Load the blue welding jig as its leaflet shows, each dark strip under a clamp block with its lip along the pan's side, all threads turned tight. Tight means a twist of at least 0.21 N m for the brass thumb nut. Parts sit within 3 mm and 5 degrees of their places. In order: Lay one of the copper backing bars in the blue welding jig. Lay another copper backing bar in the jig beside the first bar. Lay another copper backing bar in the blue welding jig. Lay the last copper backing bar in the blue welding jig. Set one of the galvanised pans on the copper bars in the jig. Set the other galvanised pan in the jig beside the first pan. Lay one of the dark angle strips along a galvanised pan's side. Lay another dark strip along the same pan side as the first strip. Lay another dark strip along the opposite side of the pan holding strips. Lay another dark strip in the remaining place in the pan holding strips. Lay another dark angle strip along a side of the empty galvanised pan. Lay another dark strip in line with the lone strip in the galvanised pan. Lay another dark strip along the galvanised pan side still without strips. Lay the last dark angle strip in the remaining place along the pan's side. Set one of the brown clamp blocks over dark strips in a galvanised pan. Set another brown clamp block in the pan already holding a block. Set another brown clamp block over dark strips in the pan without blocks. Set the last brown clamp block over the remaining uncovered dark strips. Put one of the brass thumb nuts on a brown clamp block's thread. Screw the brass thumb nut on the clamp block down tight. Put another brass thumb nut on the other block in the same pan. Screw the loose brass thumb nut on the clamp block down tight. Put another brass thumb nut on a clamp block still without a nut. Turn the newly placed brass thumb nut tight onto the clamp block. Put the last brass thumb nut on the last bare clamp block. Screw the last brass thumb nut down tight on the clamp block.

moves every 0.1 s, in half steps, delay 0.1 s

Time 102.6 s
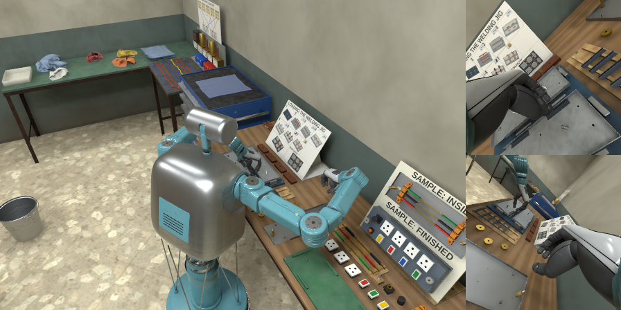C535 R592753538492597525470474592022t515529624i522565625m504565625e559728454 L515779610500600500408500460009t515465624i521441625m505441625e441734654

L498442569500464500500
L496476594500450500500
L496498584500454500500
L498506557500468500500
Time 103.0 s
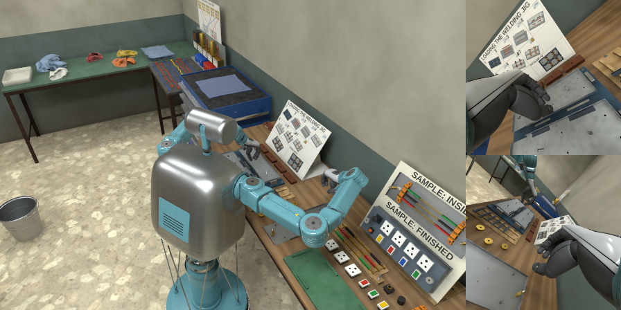C535 R592753538492597525470474592022t515529624i522565625m504565625e559729454 L514769625500600500423500437010t515465624i521441625m505441625e437729655

L500506526500484500500
L500502510
hold
L500500500
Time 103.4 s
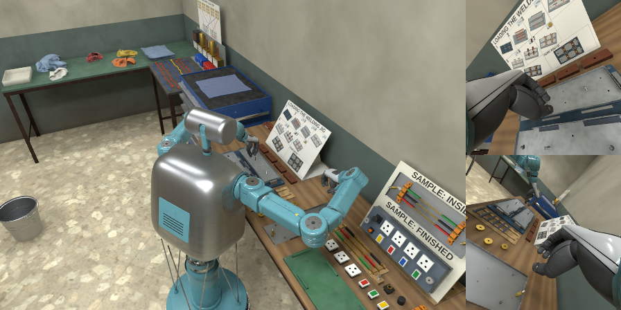C535 R592753538492597525470474592022t515529624i522565625m504565625e559729454 L514769630500600499430500429010t515465624i521441625m505441625e437729655

hold
B499501497
B497503489
B495506478
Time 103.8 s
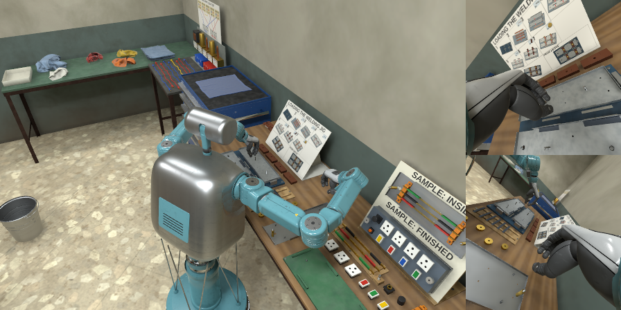C535 R591753536493597525471474592022t515529624i522565625m504565625e558729453 L515770629500600500429500430010t515465624i521441625m505441625e438729655

B493509466
B490512456
B488514447
B486516438
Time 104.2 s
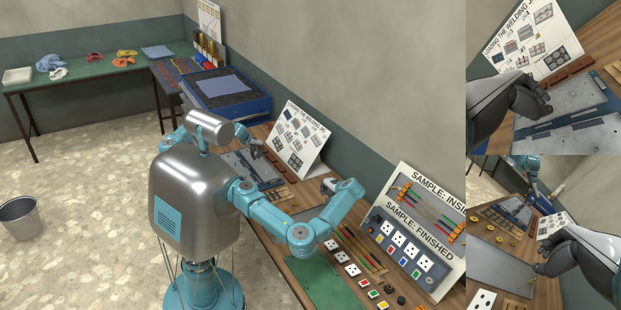C535 R585753518496597526484474595022t515529624i522565625m504565625e541729439 L521769619500600500420500440010t515465624i521441625m505441625e448729655

B485518431
B484520427
B483521424
B483521423
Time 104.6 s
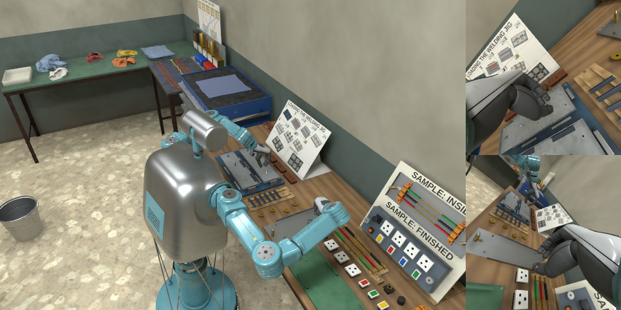C535 R568753487502597526505474596022t515529624i522565625m504565625e508729420 L528769601500600500409500459010t515465624i521441625m505441625e465729652

B483521423
B484520426
B485519430
B486517436
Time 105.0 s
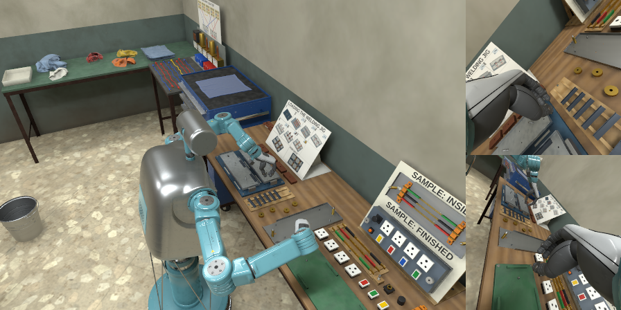C535 R545753461508597525526474593022t515529624i522565625m504565625e471729409 L531769580500600500402500480010t515465624i521441625m505441625e481729644

B488515443
B490513452
B491510462
B493507473
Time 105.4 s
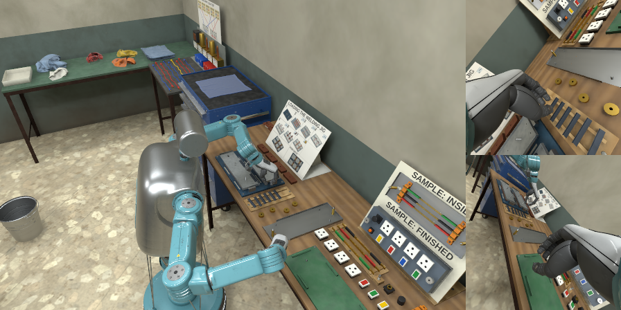C535 R526753447511597523540474588022t515529624i522565625m504565625e445729406 L531769567500600500400500495010t515465624i521441625m505441625e491729638

B496504485
hold
hold
hold
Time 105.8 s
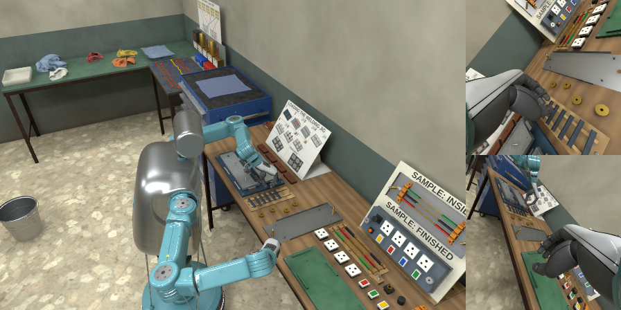C535 R523753445512597523542474587022t515529624i522565625m504565625e441729406 L531770564500600500400500498010t515465624i521441625m505441625e493729636

hold
hold
hold
L513498514500490500500
L529494529500478500500
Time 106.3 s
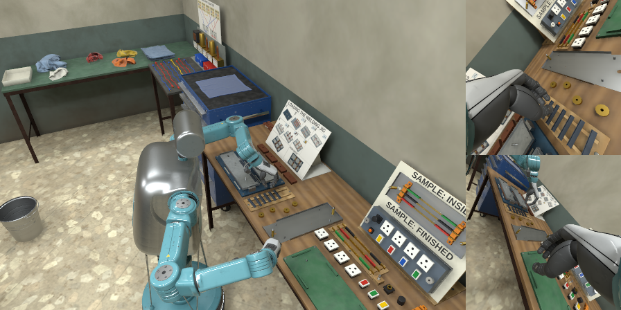C535 R523753444512597523542474587022t515529624i522565625m504565625e441729406 L532769565500600500400500496010t515465624i521441625m505441625e493729636

L551496548500462500500
L561506561502452500500
L552536554502458500500
L534566535500472500500
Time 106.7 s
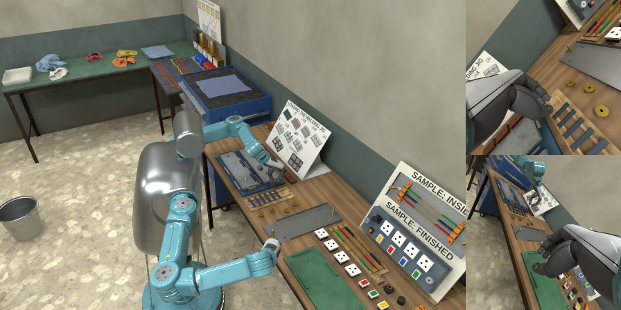C535 R523753444512597523542474587022t515529624i522565625m504565625e441729406 L542772576500600500406500467010t515465624i521440625m505441625e492731636

L517584517500486500500e500538500
L505582505e498536500
L500564500e498530498
L498544500
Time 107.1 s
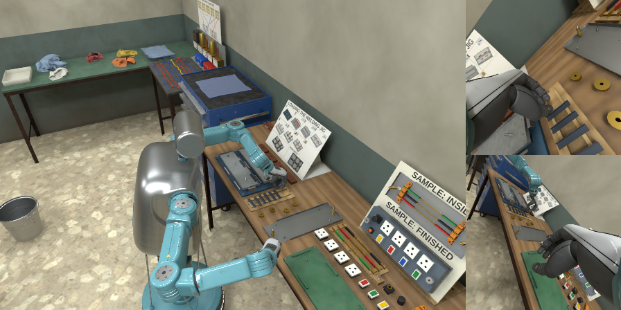C535 R523753444512597523542474587022t515529624i522565625m504565625e441729406 L545788579499600500408500461010t515465624i521440625m505441625e492738636

L500524500
hold
hold
hold
L500508498500498500500
